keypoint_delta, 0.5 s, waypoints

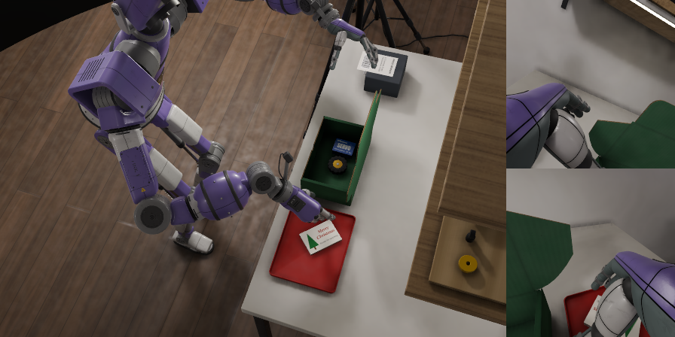R 56 1555 749, 44 84 32, 59 0 -80, 49, tips 15 3 124, 15 90 126, 6 44 74, -10 41 66. L 164 1418 1127, 0 50 -87, -100 0 0, 96, tips 15 12 123, 21 -106 124, 4 -106 125, -13 -107 122. Base. Camera 1654, -8 87 49, 100 9 0

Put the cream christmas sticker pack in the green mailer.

R484531452526498484501498480t500500500i500500500m500500500r500500499 L500500500500500500500500500 B500500500
